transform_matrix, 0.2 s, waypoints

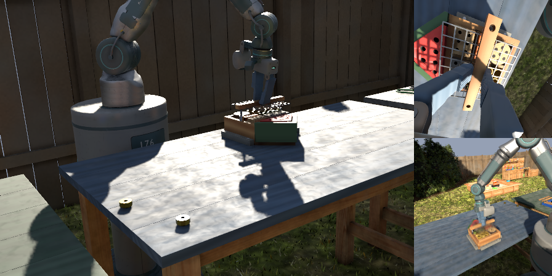R 424 275 883, -15 4 -99, -96 21 16, 21. Base. Camera 1367 -916 1191, -68 68 -28, 71 70 -5
matrix: -0.213 -0.965 -0.154 0.424 -0.977 0.210 0.036 0.275 -0.003 0.158 -0.987 0.883; gripper: 0.021
base: 0.000 0.000 0.000

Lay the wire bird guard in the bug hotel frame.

matrix: -0.205 -0.967 -0.153 0.424 -0.979 0.203 0.028 0.275 0.004 0.155 -0.988 0.878; gripper: 0.000
